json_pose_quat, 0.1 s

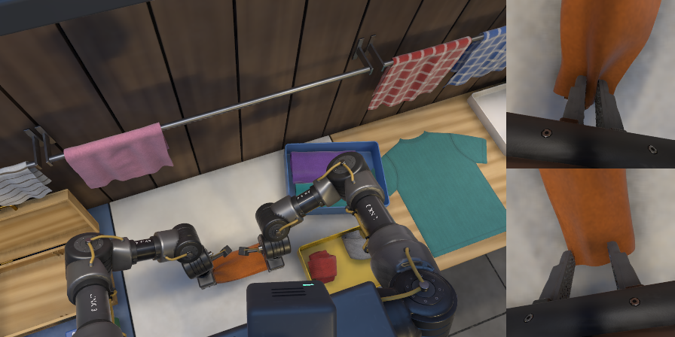R 329 -100 51, 5 4 -100, 100 0 5, 41. L 341 97 32, 0 -5 -100, -100 -1 0, 13. Camera 109 27 1284, 39 -13 -91, -31 -95 0
{"right": {"position": [0.329, -0.100, 0.051], "rotation": [0.003, 0.705, 0.708, 0.032], "gripper": 0.041}, "left": {"position": [0.341, 0.097, 0.032], "rotation": [0.020, 0.710, -0.703, 0.019], "gripper": 0.013}}

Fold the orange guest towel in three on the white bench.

{"right": {"position": [0.311, -0.100, 0.043], "rotation": [0.030, 0.704, 0.708, 0.056], "gripper": 0.038}, "left": {"position": [0.341, 0.098, 0.032], "rotation": [0.020, 0.710, -0.704, 0.019], "gripper": 0.007}}
